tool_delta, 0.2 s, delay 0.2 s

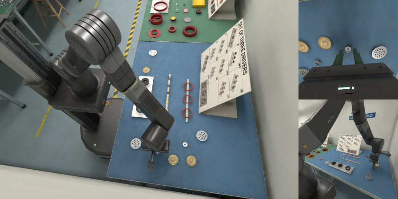R -37 807 163, 0 100 0, -99 0 14, 31. Base. Camera 840, -8 88 47, 100 9 0

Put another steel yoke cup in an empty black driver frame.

R499500516 B500500500
